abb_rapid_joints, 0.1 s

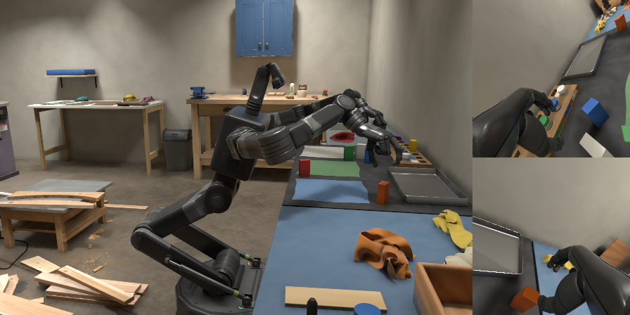R joints 129 65 -89 114 -124 92 -107, 579 -359 138, 22 -13 -97, 83 -49 26, 52, tips 15 13 124, 23 81 126, 6 80 125, -10 40 66, -21 39 60. L joints 111 58 -73 86 106 -59 -18, 644 250 123, 19 -20 -96, -68 68 -28, 45, tips 14 -17 125, 23 -77 126, 6 -77 126, -10 -40 66, -22 -39 59. Torso joints 104. Base. Camera 320 -1647 459, -17 96 -24, 99 17 -2
T_ROB_R: MoveAbsJ [128.9,64.9,-89.1,113.9,-124.4,92.5,-106.6], vmax, fine, tool0;
T_ROB_R: g_MoveTo 52.1;
T_ROB_R: Set_thumb [14.9,13.4,124.3];
T_ROB_R: Set_index [23.4,80.6,125.5];
T_ROB_R: Set_middle [5.9,80.3,124.8];
T_ROB_R: Set_ring [-9.9,40.2,66.1];
T_ROB_R: Set_little [-21.3,39.1,59.8];
T_ROB_L: MoveAbsJ [110.6,57.8,-72.5,86.1,106.2,-59.1,-18.0], vmax, fine, tool0;
T_ROB_L: g_MoveTo 45.4;
T_ROB_L: Set_thumb [14.5,-16.8,124.6];
T_ROB_L: Set_index [23.5,-77.3,125.6];
T_ROB_L: Set_middle [6.4,-77.0,125.8];
T_ROB_L: Set_ring [-9.8,-39.9,65.8];
T_ROB_L: Set_little [-21.6,-39.1,59.4];
Set_torso [103.9];
Set_base [0.0,0.0,0.0];

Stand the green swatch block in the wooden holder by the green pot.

T_ROB_R: MoveAbsJ [128.6,64.8,-89.3,113.9,-124.6,92.3,-106.4], vmax, fine, tool0;
T_ROB_R: g_MoveTo 52.4;
T_ROB_R: Set_thumb [15.1,12.6,124.3];
T_ROB_R: Set_index [23.3,80.7,125.5];
T_ROB_R: Set_middle [5.9,80.1,124.8];
T_ROB_R: Set_ring [-9.9,40.2,65.7];
T_ROB_R: Set_little [-20.7,39.1,59.8];
T_ROB_L: MoveAbsJ [108.8,59.9,-70.7,88.7,114.6,-62.3,-27.6], vmax, fine, tool0;
T_ROB_L: g_MoveTo 46.7;
T_ROB_L: Set_thumb [15.5,-16.0,124.6];
T_ROB_L: Set_index [23.5,-77.6,125.6];
T_ROB_L: Set_middle [6.4,-77.1,125.8];
T_ROB_L: Set_ring [-9.9,-39.9,65.7];
T_ROB_L: Set_little [-21.4,-39.1,59.5];
Set_torso [105.3];
